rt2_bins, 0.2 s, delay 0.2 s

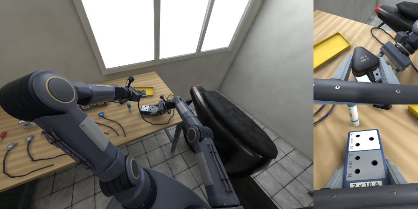R 527 339 20, -28 79 -54, 94 33 -1, 70. L 494 387 198, 80 -17 -57, -28 -96 -10, 50. Camera 44 40 672, 62 33 -72, 47 -88 0

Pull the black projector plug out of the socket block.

0 128 128 128 128 128 128 10 128 128 128 128 128 128 161
